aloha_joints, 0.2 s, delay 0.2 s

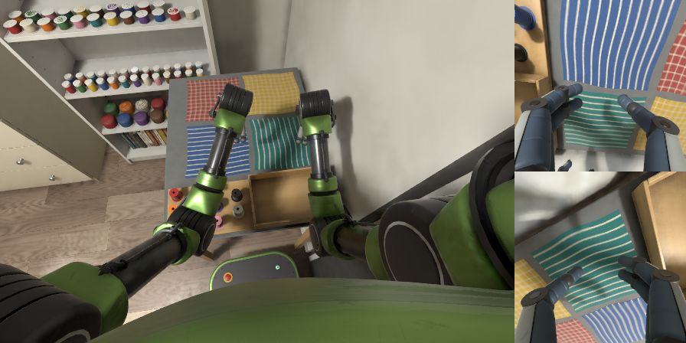R joints 3 8 113 -13 -82 -162, 550 -269 115, 0 0 -100, -92 39 0, 50, tips 0 -34 146, 12 33 147, -12 33 147. L joints -31 23 94 -19 -81 -154, 589 -38 134, 0 1 -100, 100 -2 0, 50, tips 0 34 146, 12 -33 147, -12 -33 147. Torso joints 603. Base. Camera 95 -13 808, 43 -8 -90, -18 -98 0
[-0.533, 0.410, 1.633, -0.326, -1.419, -2.689, 0.40, 0.000, 0.034, 0.146, 0.012, -0.033, 0.147, -0.012, -0.033, 0.147, 0.047, 0.137, 1.964, -0.229, -1.437, -2.836, 0.40, 0.000, -0.034, 0.146, 0.012, 0.033, 0.147, -0.012, 0.033, 0.147, 0.603, 0.000, 0.000, 0.000]

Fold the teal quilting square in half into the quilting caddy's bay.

[-0.623, 0.516, 1.346, -0.347, -1.249, -2.620, 0.40, 0.000, 0.034, 0.146, 0.012, -0.033, 0.147, -0.012, -0.033, 0.147, 0.085, 0.206, 1.784, -0.198, -1.319, -2.860, 0.40, 0.000, -0.034, 0.146, 0.012, 0.034, 0.147, -0.012, 0.034, 0.147, 0.603, 0.000, 0.000, 0.000]
